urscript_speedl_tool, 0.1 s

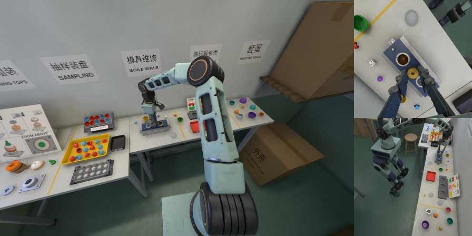R -158 614 554, 0 100 0, -18 0 -98, 28. Base. Head -9 46. Camera 1494, 0 72 69, 100 0 0

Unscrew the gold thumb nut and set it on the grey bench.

speedl(in_tool([0.000, 0.000, 0.000, 0.00, -0.04, -2.08]), a=5)
rq_move(216)
set_base([0.000, 0.000, 0.00])
set_head([0.00, 0.00])
